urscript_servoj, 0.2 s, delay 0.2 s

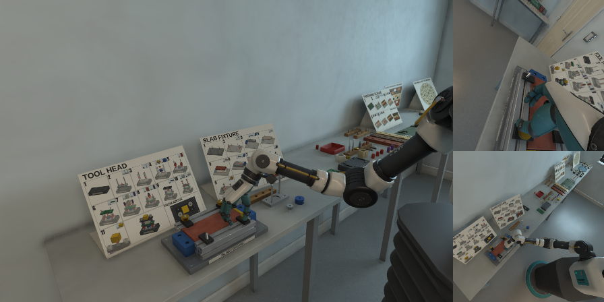R joints 25 23 84 41 -78 -31, 546 -328 98, 0 0 -100, 87 50 0, 37, tips 20 21 125, 24 73 125, 6 72 125, -10 40 66, -21 39 59. Torso joints 461. Base. Camera 441 522 664, 14 -93 -35, -99 -14 -4
servoj([0.4339, 0.3979, 1.4676, 0.7205, -1.3601, -0.5429])
rq_move(157)
set_thumb([0.020, 0.021, 0.125])
set_index([0.024, 0.073, 0.125])
set_middle([0.006, 0.072, 0.125])
set_ring([-0.010, 0.040, 0.066])
set_little([-0.021, 0.039, 0.059])
set_torso([0.461])
set_base([0.000, 0.000, 0.0000])

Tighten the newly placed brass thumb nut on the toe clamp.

servoj([0.4785, 0.4324, 1.3832, 0.7610, -1.3391, -0.5943])
rq_move(177)
set_thumb([0.013, 0.027, 0.124])
set_ring([-0.010, 0.040, 0.065])
set_little([-0.021, 0.039, 0.060])
set_base([0.000, 0.000, -0.0004])
